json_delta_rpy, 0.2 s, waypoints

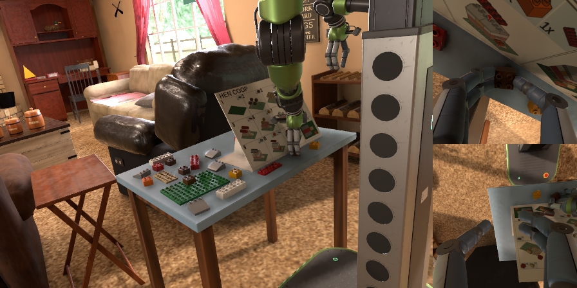R 218 -281 291, -1 0 -100, 0 100 0, 43, tips 0 -31 145, 12 29 147, -12 29 147. L 251 -39 25, 0 0 -100, 45 -89 0, 25, tips 0 20 144, 12 -22 146, -12 -22 146. Base. Camera -417 860 462, 74 -59 -33, -65 -75 -13

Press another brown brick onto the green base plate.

{"right": {"position": {"x": -0.6, "y": -0.4, "z": -0.1}, "thumb": {"thumb_x": 0.0, "thumb_y": -0.3, "thumb_z": 0.0}, "index": {"index_x": 0.0, "index_y": -0.6, "index_z": -0.5}, "middle": {"middle_x": 0.0, "middle_y": -0.6, "middle_z": -0.5}}, "left": {"position": {"x": 0.0, "y": 0.0, "z": 15.0}, "grip": 0.08, "thumb": {"thumb_x": 0.0, "thumb_y": -29.7, "thumb_z": -14.7}, "index": {"index_x": 0.0, "index_y": 25.9, "index_z": -10.5}, "middle": {"middle_x": 0.0, "middle_y": 25.9, "middle_z": -10.1}}, "base": {"forward": -0.2, "left": -0.6, "turn_left": 0.0}}
